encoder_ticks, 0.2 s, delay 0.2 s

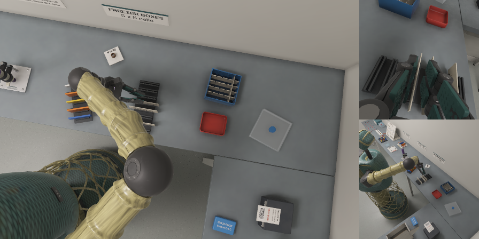R joints 113 -8 62 106 82 101 154, 619 155 899, 55 -55 -63, -71 -70 0, 17. Torso joints 573. Camera 625 -121 1907, 8 10 -99, 82 -57 1
3337,1958,2756,3252,2985,3194,3795,17,573

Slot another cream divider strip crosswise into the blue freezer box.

3315,1951,2734,3250,2968,3182,3810,17,573
